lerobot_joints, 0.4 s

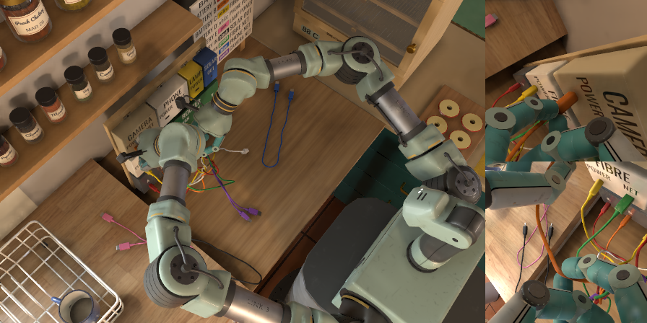R joints 107 17 -98 77 -79 66 -57, 581 68 278, 14 59 -80, 12 -81 -58, 12, tips 0 28 102, 7 1 143, -7 1 143. L joints 118 26 -112 87 -122 79 47, 674 153 294, 61 6 -79, 78 7 62, 23, tips 0 -28 99, 8 -12 145, -8 -14 146. Torso joints 385. Base. Camera 149 435 1333, 27 -36 -89, -77 -64 2
{"right_j1.pos": 107.2, "right_j2.pos": 17.0, "right_j3.pos": -97.7, "right_j4.pos": 77.4, "right_j5.pos": -78.6, "right_j6.pos": 65.7, "right_j7.pos": -56.6, "right_grip.pos": 9, "right_thumb_x.pos": 0.0, "right_thumb_y.pos": 28.5, "right_thumb_z.pos": 102.3, "right_index_x.pos": 6.7, "right_index_y.pos": 0.7, "right_index_z.pos": 143.0, "right_middle_x.pos": -7.2, "right_middle_y.pos": 1.0, "right_middle_z.pos": 143.1, "left_j1.pos": 118.1, "left_j2.pos": 25.5, "left_j3.pos": -112.3, "left_j4.pos": 86.8, "left_j5.pos": -122.3, "left_j6.pos": 78.6, "left_j7.pos": 47.3, "left_grip.pos": 16, "left_thumb_x.pos": 0.0, "left_thumb_y.pos": -27.6, "left_thumb_z.pos": 99.5, "left_index_x.pos": 7.8, "left_index_y.pos": -12.4, "left_index_z.pos": 145.2, "left_middle_x.pos": -8.3, "left_middle_y.pos": -13.9, "left_middle_z.pos": 145.7, "t1.pos": 385.5, "forward.pos": 0.0, "left.pos": 0.0, "turn_left.pos": 0.0}

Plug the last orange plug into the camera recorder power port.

{"right_j1.pos": 107.3, "right_j2.pos": 17.0, "right_j3.pos": -97.7, "right_j4.pos": 77.3, "right_j5.pos": -78.6, "right_j6.pos": 65.7, "right_j7.pos": -56.5, "right_grip.pos": 0, "right_thumb_x.pos": 0.0, "right_thumb_y.pos": 27.5, "right_thumb_z.pos": 100.0, "right_index_x.pos": -2.2, "right_index_y.pos": -1.4, "right_index_z.pos": 138.3, "right_middle_x.pos": 2.1, "right_middle_y.pos": -0.7, "right_middle_z.pos": 138.4, "left_j1.pos": 118.4, "left_j2.pos": 27.2, "left_j3.pos": -112.7, "left_j4.pos": 91.9, "left_j5.pos": -125.5, "left_j6.pos": 78.5, "left_j7.pos": 51.5, "left_grip.pos": 5, "left_thumb_x.pos": 0.0, "left_thumb_y.pos": -27.6, "left_thumb_z.pos": 99.7, "left_index_x.pos": -3.7, "left_index_y.pos": -0.4, "left_index_z.pos": 138.5, "left_middle_x.pos": 4.4, "left_middle_y.pos": 1.2, "left_middle_z.pos": 136.7, "t1.pos": 385.4, "forward.pos": 0.5, "left.pos": 0.0, "turn_left.pos": 0.0}
